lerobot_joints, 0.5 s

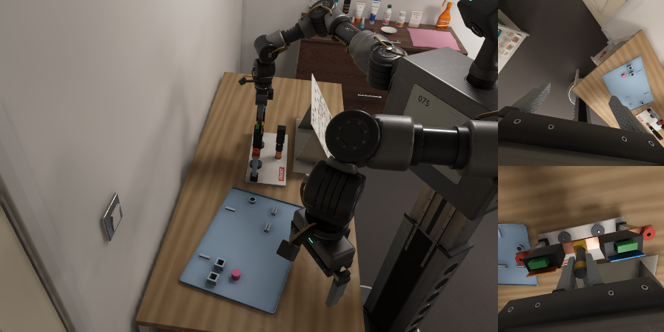R joints 77 102 -109 89 -59 3 -71, 204 -720 1020, 0 0 -100, -53 -85 0, 19. L joints 126 9 -127 72 -74 43 147, 609 176 1338, 0 0 -100, 0 -100 0, 110. Torso joints 937. Base. Camera 929 482 1952, -37 -65 -66, -89 46 5
{"right_j1.pos": 77.3, "right_j2.pos": 102.1, "right_j3.pos": -108.7, "right_j4.pos": 89.2, "right_j5.pos": -59.0, "right_j6.pos": 3.1, "right_j7.pos": -70.7, "right_grip.pos": 17, "left_j1.pos": 126.2, "left_j2.pos": 9.4, "left_j3.pos": -127.1, "left_j4.pos": 71.8, "left_j5.pos": -73.6, "left_j6.pos": 43.0, "left_j7.pos": 146.8, "left_grip.pos": 100, "t1.pos": 937.5, "forward.pos": 0.0, "left.pos": 0.0, "turn_left.pos": 0.0}

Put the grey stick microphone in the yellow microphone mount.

{"right_j1.pos": 76.6, "right_j2.pos": 101.0, "right_j3.pos": -110.8, "right_j4.pos": 88.1, "right_j5.pos": -56.2, "right_j6.pos": 3.6, "right_j7.pos": -70.4, "right_grip.pos": 8, "left_j1.pos": 126.2, "left_j2.pos": 9.4, "left_j3.pos": -127.1, "left_j4.pos": 71.8, "left_j5.pos": -73.6, "left_j6.pos": 43.0, "left_j7.pos": 146.8, "left_grip.pos": 100, "t1.pos": 937.5, "forward.pos": 0.0, "left.pos": -0.2, "turn_left.pos": 0.0}
